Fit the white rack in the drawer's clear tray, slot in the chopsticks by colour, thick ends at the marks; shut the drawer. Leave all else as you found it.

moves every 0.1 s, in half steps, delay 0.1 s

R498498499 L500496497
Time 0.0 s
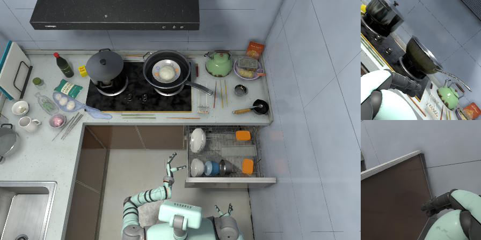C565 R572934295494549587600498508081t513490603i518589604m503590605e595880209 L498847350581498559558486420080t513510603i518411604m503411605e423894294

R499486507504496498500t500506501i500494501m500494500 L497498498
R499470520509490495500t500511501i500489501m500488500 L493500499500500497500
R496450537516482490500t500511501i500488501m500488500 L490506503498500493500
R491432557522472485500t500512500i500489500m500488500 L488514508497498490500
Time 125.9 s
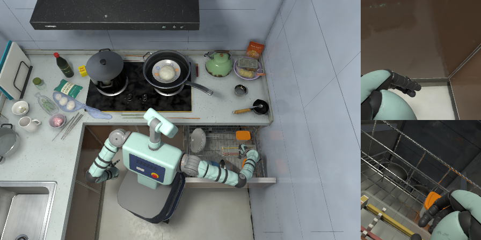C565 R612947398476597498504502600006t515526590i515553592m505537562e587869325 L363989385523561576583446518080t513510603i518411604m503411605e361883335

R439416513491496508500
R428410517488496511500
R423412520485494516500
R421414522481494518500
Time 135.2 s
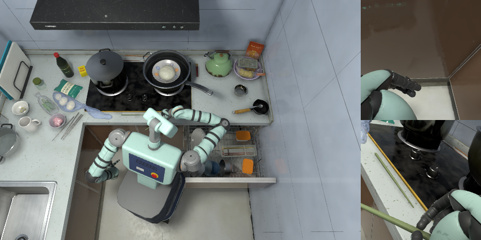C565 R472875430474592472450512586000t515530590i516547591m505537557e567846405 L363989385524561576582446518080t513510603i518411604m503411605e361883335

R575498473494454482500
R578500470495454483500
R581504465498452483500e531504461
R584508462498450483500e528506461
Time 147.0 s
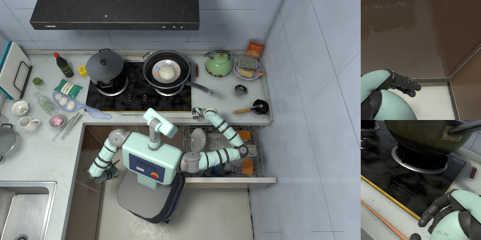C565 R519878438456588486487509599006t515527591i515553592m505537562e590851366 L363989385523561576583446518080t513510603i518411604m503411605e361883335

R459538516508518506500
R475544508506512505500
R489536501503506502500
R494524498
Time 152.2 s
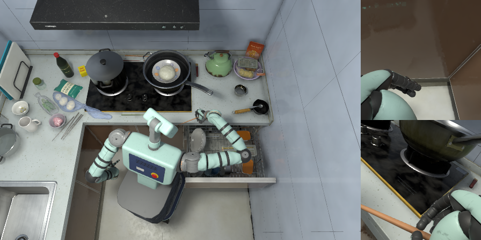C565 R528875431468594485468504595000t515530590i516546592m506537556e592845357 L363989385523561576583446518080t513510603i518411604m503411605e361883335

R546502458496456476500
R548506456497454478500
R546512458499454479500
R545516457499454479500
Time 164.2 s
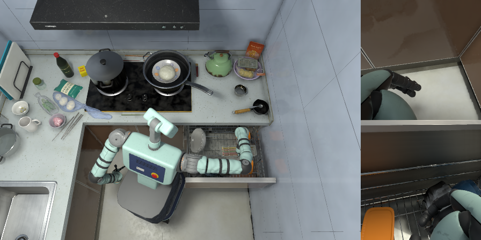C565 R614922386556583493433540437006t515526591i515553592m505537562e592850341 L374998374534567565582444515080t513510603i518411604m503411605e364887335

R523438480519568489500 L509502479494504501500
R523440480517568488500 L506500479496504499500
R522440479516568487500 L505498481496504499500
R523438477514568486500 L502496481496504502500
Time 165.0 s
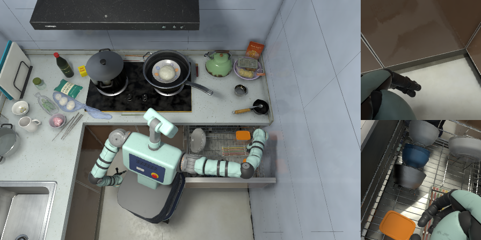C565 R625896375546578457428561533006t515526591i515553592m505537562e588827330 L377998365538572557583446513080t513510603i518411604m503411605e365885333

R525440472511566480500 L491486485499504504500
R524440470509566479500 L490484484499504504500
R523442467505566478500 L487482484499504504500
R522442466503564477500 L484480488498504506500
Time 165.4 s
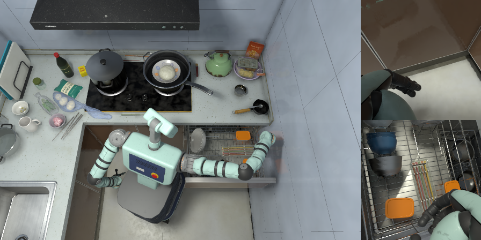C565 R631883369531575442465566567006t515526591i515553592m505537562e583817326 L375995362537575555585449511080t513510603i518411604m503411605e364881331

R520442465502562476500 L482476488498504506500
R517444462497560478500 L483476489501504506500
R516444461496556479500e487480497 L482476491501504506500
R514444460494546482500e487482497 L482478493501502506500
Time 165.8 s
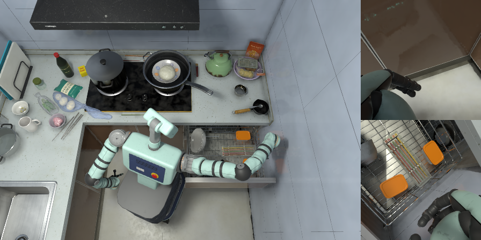C565 R635871361513572432512567573006t515526591i515553592m505537562e578809325 L372990359536577553588453509080t513510603i518411604m503411605e363877330

R512444459494534488500 L487482494499502504500
R508454468495520493500 L490486497500502503500
R505466478 L492490497
R502480488 L496494499
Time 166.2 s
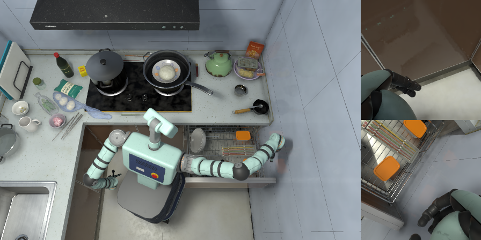C565 R638860353501569427538567564006t515526591i515553592m505537562e575805324 L369987358534578552590457507080t513510603i518411604m503411605e362873328

R498490496
hold
hold
hold
hold
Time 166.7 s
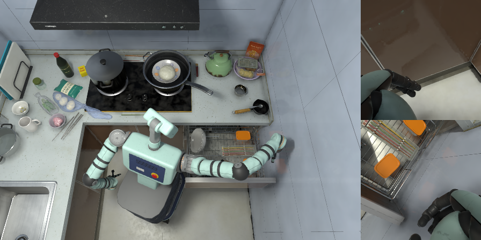C565 R639858351501568427538568563006t515526591i515553592m505537562e574805324 L368986358534578552590457507080t513510603i518411604m503411605e362872328

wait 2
R496492499501502498500 L498498499
R495482496e499486494 L500488500e498492496
R495468496e503476490 L500476503e496480492
R495456496e507468485 L499464502503500500500e496468486
R497448495501498498500e510468485 L498454499e494460485
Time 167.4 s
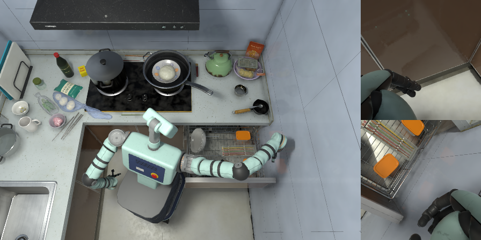C565 R638854351500569427539567563006t515526591i515553592m505537562e574802323 L369983358534578553590457507080t513510603i518411604m503411605e361870327

R498440496e508470486 L500444500e491450483
R497452500e510476490 L499454502e491458485
R498462503500500500500e512480489 L499462502e493466489
R499460502e513482487 L500460500e493466489
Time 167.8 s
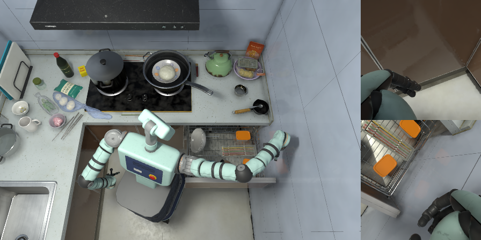C565 R638843350501569428539566564006t515526591i515553592m505537562e576795320 L368973358534578553590456507080t513510603i518411604m503411605e359860324

R497456500e514488486 L498458499e490462490
R496456499e516494487 L498458499e490464490
R497460500500500500500e516502490 L498460499e492466491
R500464500e518508494 L498464499e492468494
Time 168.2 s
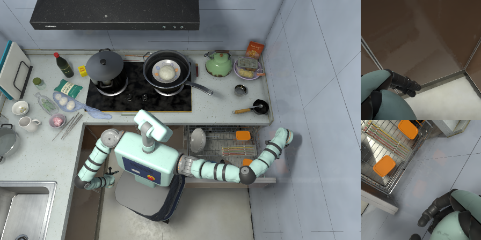C565 R638834351501569428539566564006t515526591i515553592m505537562e579792317 L369963358534578553590456507080t513510603i518411604m503411605e357852322

R500466500e517508495 L498466499e492470494
R499464502e513502500 L498462499e491466495
R498464503e509494505 L497464498497500500500e490466497
R498474503497500500500e506488505 L497474498e491476498
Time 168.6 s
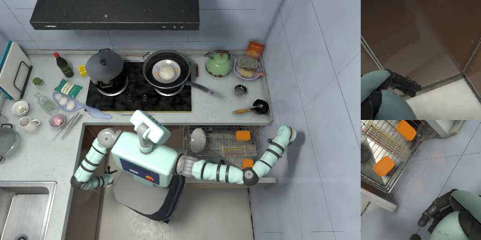C565 R638827351501569428539566564006t515526591i515553592m505537562e582793315 L369955358534577554590456507080t513510603i518411604m503411605e355844320

R498486503e505486504 L498484499e496486502
R498494503 L498494499
hold
R499498502
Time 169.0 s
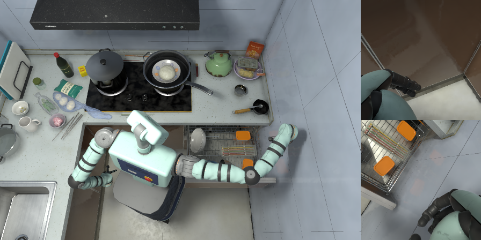C565 R638823351501568427539567563006t515526591i515553592m505537562e583791316 L368952358533578553590457507080t513510603i518411604m503411605e354841320

hold
hold
B500501503
B501502509
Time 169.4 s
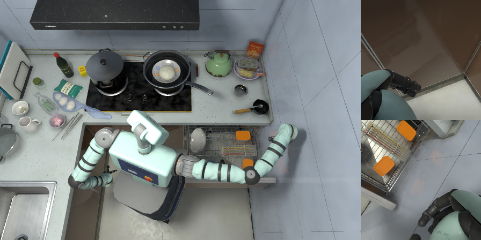C565 R638824351501568427539567563006t515526591i515553592m505537562e583791316 L368952358533578553590457507080t513510603i518411604m503411605e354841320

B503503517
B504505525
B505507533
B506508541
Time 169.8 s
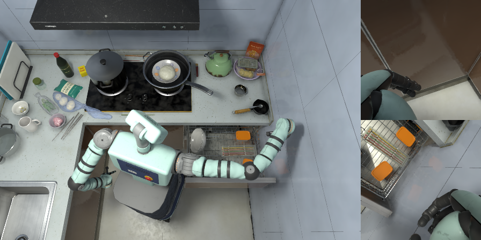C565 R636824365505569427534567566006t515526591i515553592m505537562e583791329 L366952354530578555589457513080t513510603i518411604m503411605e355841315

B507510548
B507512554
B508513559
B509513565
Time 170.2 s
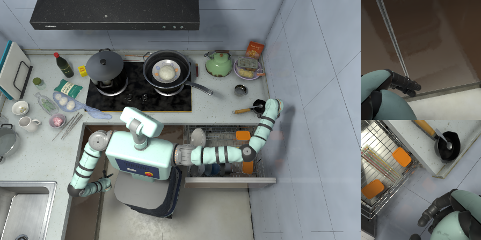C565 R628824393515568429525567570006t515526591i515553592m505537562e581791348 L362952347523578558587457525080t513510603i518411604m503411605e356841308

B510514570
B510516574
B510517576
B511517578
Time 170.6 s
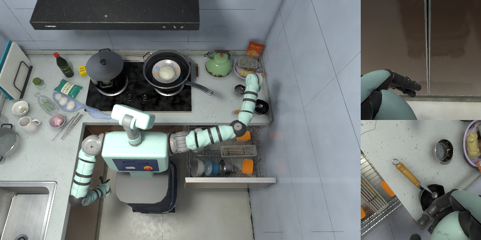C565 R608824437530568433510567573006t515526591i515553592m505537562e572791382 L358952334510578562580457543080t513510603i518411604m503411605e360841294

B511517580
B511517581
B511517580
B510516579
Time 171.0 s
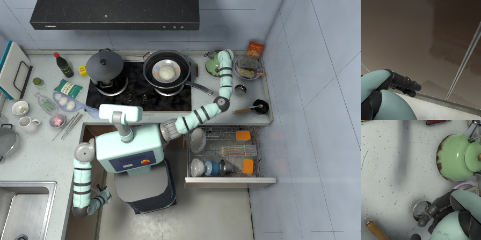C565 R574824480545568443492567574006t515526591i515553592m505537562e552791418 L357952319494578562567457561080t513510603i518411604m503411605e369841281

B510516577
B510516574
B510515570
B509514566
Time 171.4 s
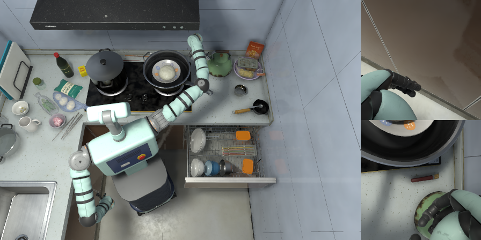C565 R532824512558568455474567569006t515526591i515553592m505537562e525791447 L359952304480578559550457575080t513510603i518411604m503411605e380841270

B508513561
B508511555
B507510548
R501496498 B506509541
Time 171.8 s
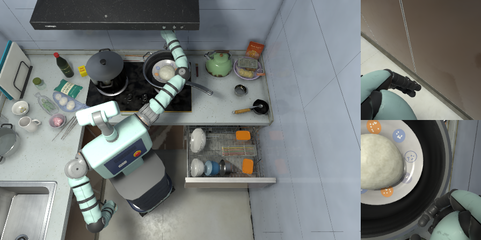C565 R493824530565568467462567563006t515526591i515553592m505537562e499791465 L364952293469578554535457583080t513510603i518411604m503411605e391841264

B505507534
B504505527
B502504519
B501503511
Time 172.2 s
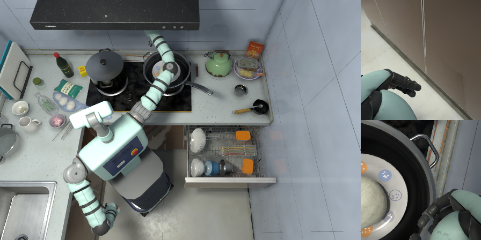C565 R470824537568568474455567559006t515526591i515553592m505537562e483791473 L367952287463578550526457586080t513510603i518411604m503411605e397841261

B500500506
B499496512
B497492526
B495488541
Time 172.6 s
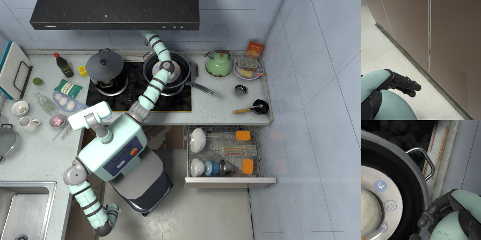C565 R463823539569568477453567557006t515526591i515553592m505537562e479791476 L369952286461578549522457587080t513510603i518411604m503411605e401841261

B494484553
B494482562
B493480567
B493480567
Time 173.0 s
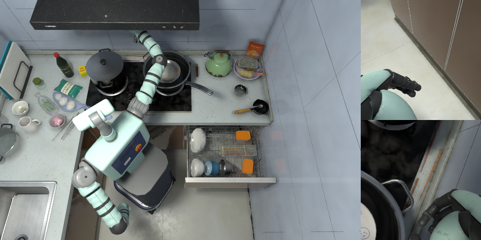C565 R441824548572569488444567549006t515526591i515553592m505537562e465791488 L387952283454578542509457590080t513510603i518411604m503411605e422841263

B494481564
B494483557
B495487546
B497491532
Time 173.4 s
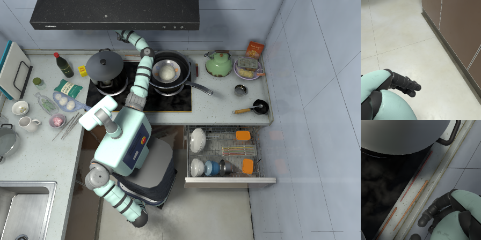C565 R411824555573568502436567537006t515526591i515553592m505537562e447791500 L410952285447578532491457590080t513510603i518411604m503411605e448841272

B498495517
hold
hold
hold
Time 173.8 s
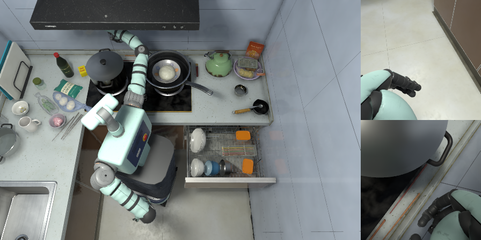C565 R400824556573568507434567533006t515526591i515553592m505537562e440791503 L417952286445578529485457589080t513510603i518411604m503411605e455841275

hold
hold
R500504500497498500500
R497524500491494505500
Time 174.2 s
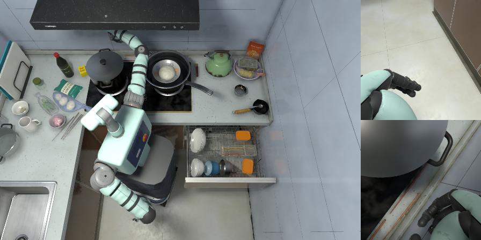C565 R400824556573569507434567533006t515526591i515553592m505537562e440791503 L417952286445578529485457589080t513510603i518411604m503411605e455841275

R495556506481490511500e495508503
R496588515473484517500e492514504
R500608528477482525500e492524507
R508610545486482530500e491526505
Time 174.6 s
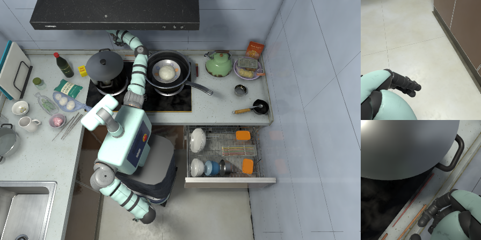C565 R400840558565576501425564515006t515526591i515553592m505537562e438795504 L417952286445578529485457589080t513510603i518411604m503411605e455841275

R519598559502482530500e491518505
R529576566517486524500e496520505
R533550565523490516500e497516500
R527528547521492509500e500506500
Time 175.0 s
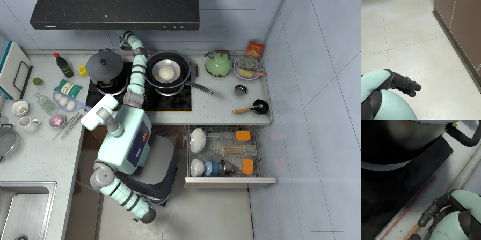C565 R403859570550586508413550507006t515526591i515553592m505537562e437799505 L417952286445578529485457589080t513510603i518411604m503411605e455841275

R514508524
R505500507504498501500
hold
hold
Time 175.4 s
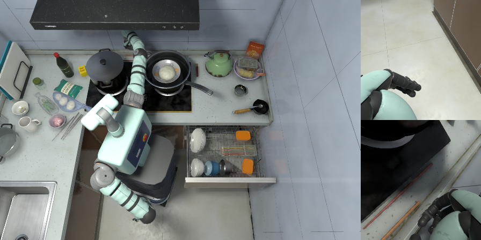C565 R407864577546587518411545508006t515526591i515553592m505537562e436801505 L417952286445578529485457589080t513510603i518411604m503411605e455841275

hold
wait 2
R497496498
hold
hold
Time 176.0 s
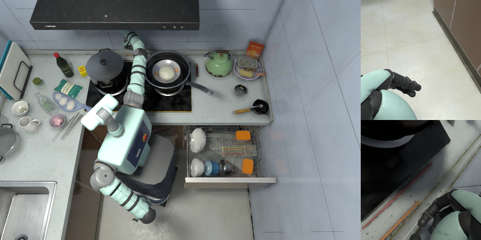C565 R407864577546587518411545508006t515526591i515553592m505537562e436801505 L417952286445578529485457589080t513510603i518411604m503411605e455841275

hold
R497512495503500502500t500502499i500498499
R493530489503500505500t500503499i500497499m500500498
R491546485504500508500t500501499i500499499m500500501
R490560484506498512500t500502499i500498499m500500499
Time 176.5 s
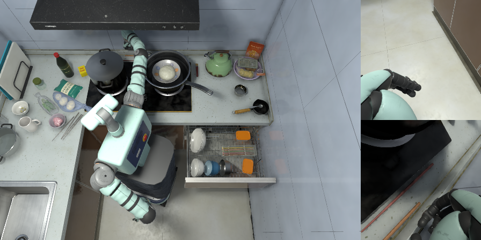C565 R406867576544587519410544509004t515528590i515551591m505537561e438801505 L417952286445578529485457589080t513510603i518411604m503411605e455841275

R489566481506498512500m500500498
R489564481506500512500t500501500
R491556485505500509500t500499501i500501501m500500502
R494548488503500505500m500500502
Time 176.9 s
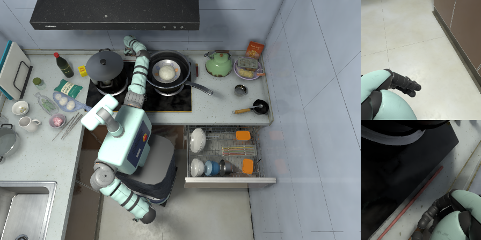C565 R403882573537590523407535510001t515529589i515549591m506537560e441804505 L417952286445578529485457589080t513510603i518411604m503411605e455841275

R496538492
R499530494m500500501
R498522496
R500516497
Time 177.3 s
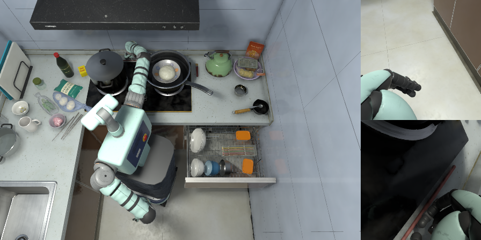C565 R403893571534591524406533510003t515528590i515551592m506536562e440810505 L417952286445578529485457589080t513510603i518411604m503411605e455841275

R498512499
R499506502
R500500503
R501498506
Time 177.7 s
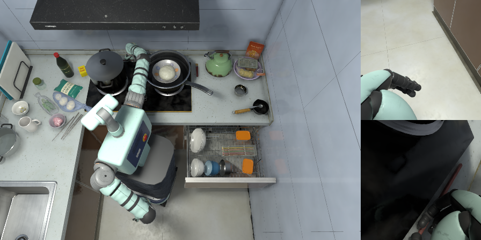C565 R403895572534591524406533510003t515528590i515551592m506536562e439812505 L417952286445578529485457589080t513510603i518411604m503411605e455841275

R500498510
R498498509
R498496509
R500494510
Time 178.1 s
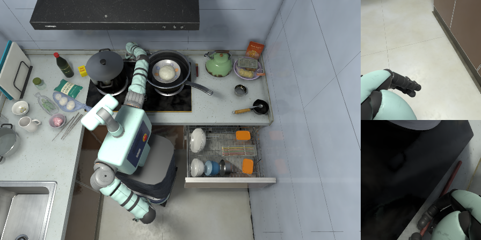C565 R403896574534591524406533510003t515528590i515551592m506536562e438815505 L417952286445578529485457589080t513510603i518411604m503411605e455841275

R501488506
R500482500
R501476498500502503500
R501474498500508503500
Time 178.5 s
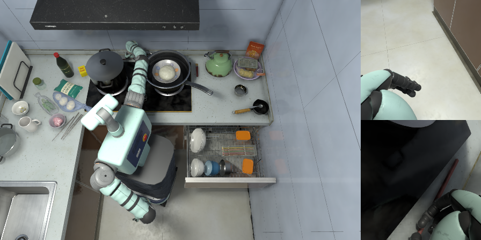C565 R403894575534591524406533510003t515528590i515551592m506536562e437815505 L417952286445578529485457589080t513510603i518411604m503411605e455841275

R504478501501522506500
R508484503501534511500e510476500
R512490504500544516500e511476499
R513490506499550517500e511476496
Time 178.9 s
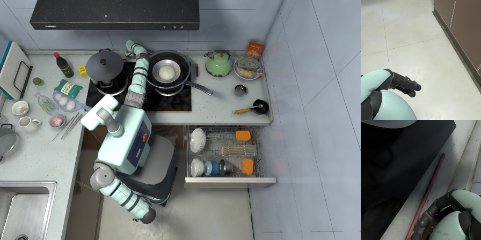C565 R404890576533592520407528525003t515528590i515551592m506536562e439810505 L417952286445578529485457589080t513510603i518411604m503411605e455841275

R515492504502552517500
R512494504502550517500
R510494503500548516500
R506494502502546514500
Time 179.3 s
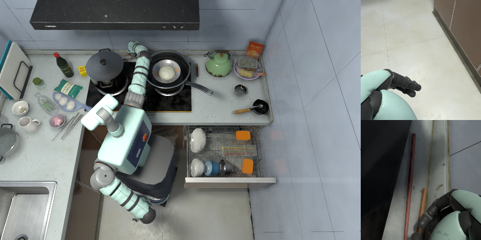C565 R406889577526596508421516560003t515528590i515551592m506536562e441805505 L417952286445578529485457589080t513510603i518411604m503411605e455841275

R503498500500540513500
R500500497500536513500
R498500499501536511500
R498500499501536511500
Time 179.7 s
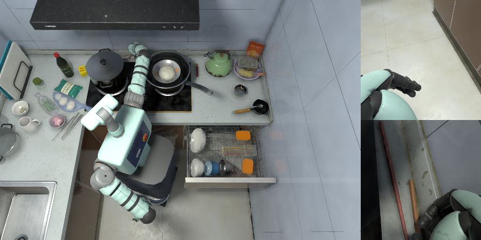C565 R407890577517599502443509582003t515528590i515551592m506536562e441802505 L417952286445578529485457589080t513510603i518411604m503411605e455841275

R498500499500536513500
R497500498500536513500
R498502496501536511500
R500500497500534510500
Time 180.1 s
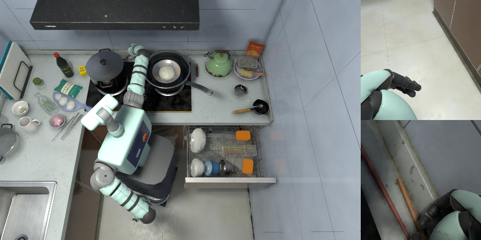C565 R407890577508600498467504594003t515528590i515551592m506536562e440801505 L417952286445578529485457589080t513510603i518411604m503411605e455841275

R498498499501528508500
R498498499501520506500
R500498497500512503500
hold
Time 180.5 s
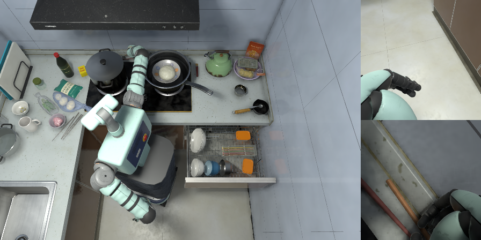C565 R407891577501600498488502599003t515528590i515551592m506536562e439801505 L417952286445578529485457589080t513510603i518411604m503411605e455841275

hold
hold
R498500499500502500500
R497504500500506500500
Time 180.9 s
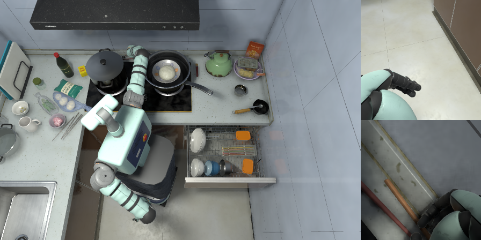C565 R407891577501600498490502599003t515528590i515551592m506536562e439800505 L417952286445578529485457589080t513510603i518411604m503411605e455841275

R497506500499508502500
R494508501499510502500
R496510499500508500500
R497512500500504500500
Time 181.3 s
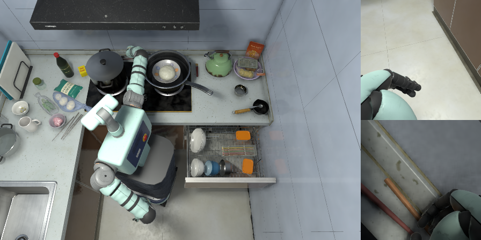C565 R406894577500600497496503600003t515528590i515551592m506536562e437803505 L417952286445578529485457589080t513510603i518411604m503411605e455841275

R498512499
R500510497
R500508500
R500504500
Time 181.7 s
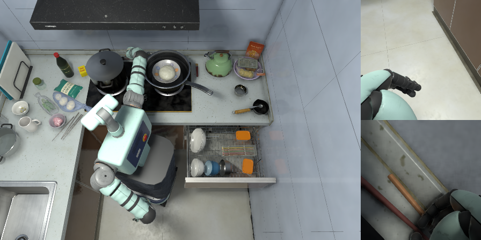C565 R406896577500600497497503600003t515528590i515550591m506536562e436805506 L417952286445578529485457589080t513510603i518411604m503411605e455841275

R500504497
Ri499501501
R498504499
hold
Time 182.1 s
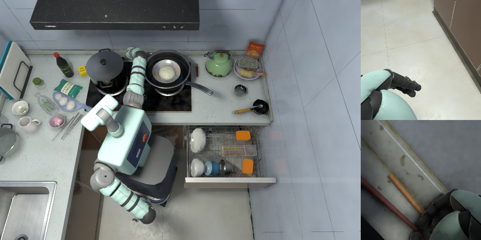C565 R406897577500600498497502600003t515528590i515550591m506536562e436806506 L417952286445578529485457589080t513510603i518411604m503411605e455841275

hold
R500502497
R500500497i499502501
R497496498499502502500
R494490498
R488488498499502507500
